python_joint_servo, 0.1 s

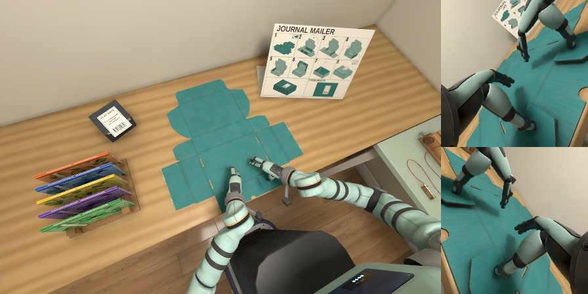R joints 24 29 -43 121 28 -80 60, 435 -55 32, 22 10 -97, 88 40 24, 81, tips 13 -7 103, 18 89 104, 3 90 105. L joints 19 24 -37 122 27 -81 52, 435 64 33, 22 -10 -97, -89 40 -24, 81, tips 13 10 102, 18 -89 104, 3 -90 105. Torso joints 247. Base. Camera 345 229 774, 30 -22 -93, -41 -91 9
right.servo_j([0.425, 0.505, -0.746, 2.113, 0.486, -1.397, 1.046])
right.gripper.move(0.081)
right.move_thumb(0.013, -0.007, 0.103)
right.move_index(0.018, 0.089, 0.104)
right.move_middle(0.003, 0.090, 0.105)
left.servo_j([0.332, 0.425, -0.640, 2.125, 0.478, -1.405, 0.907])
left.gripper.move(0.081)
left.move_thumb(0.013, 0.010, 0.102)
left.move_index(0.018, -0.089, 0.104)
left.move_middle(0.003, -0.090, 0.105)
torso.move(0.247)
base.move(0.000, 0.000, 0.000)

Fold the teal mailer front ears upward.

right.servo_j([0.434, 0.487, -0.698, 2.190, 0.529, -1.509, 1.079])
right.move_thumb(0.014, -0.005, 0.104)
left.servo_j([0.351, 0.409, -0.600, 2.202, 0.532, -1.523, 0.942])
left.move_thumb(0.018, 0.006, 0.103)
